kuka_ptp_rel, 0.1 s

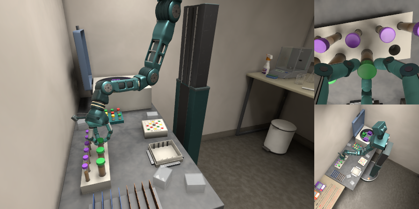R joints -21 17 79 17 -59 152, 502 196 120, 1 0 -100, -71 -71 -1, 28, tips 0 -22 152, 20 11 152, -20 11 152. Torso joints 820. Base. Camera 526 893 610, -37 -83 -42, -92 40 3

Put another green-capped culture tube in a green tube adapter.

PTP_REL {A1 0.00, A2 -0.01, A3 1.30, A4 -0.21, A5 -1.23, A6 0.44}
GRIP(13.2)
